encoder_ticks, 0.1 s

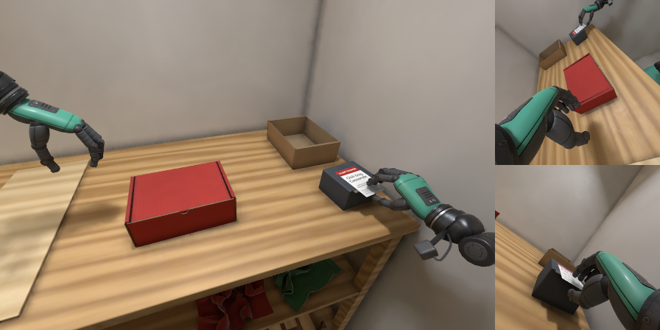R joints 63 85 -85 105 -88 -25 167, 572 -345 930, 74 22 -64, 61 19 77, 25, tips 15 27 124, 21 67 126, 4 66 125, -12 67 121, -27 69 109. L joints 74 52 -34 70 91 -102 -51, 546 355 1043, -8 5 -100, -40 91 8, 53, tips 15 -13 125, 21 -81 125, 4 -81 125, -12 -82 122, -27 -83 109. Torso joints 241. Base. Head -1 27. Camera 149 -2 1310, 82 -2 -57, -3 -100 0
2768,3017,1075,3248,1050,1758,3953,25,15,27,124,21,67,126,4,66,125,-12,67,121,-27,69,109,2891,2637,1660,2842,3087,890,1471,53,15,-13,125,21,-81,125,4,-81,125,-12,-82,122,-27,-83,109,241,0,0,2048,2031,2360

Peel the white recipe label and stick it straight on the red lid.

2768,3017,1075,3248,1050,1758,3953,19,15,32,124,21,60,125,4,62,125,-12,63,121,-27,64,109,2891,2637,1660,2842,3087,890,1471,53,15,-13,125,21,-81,125,4,-81,126,-13,-82,122,-27,-83,109,241,0,0,2048,2032,2362
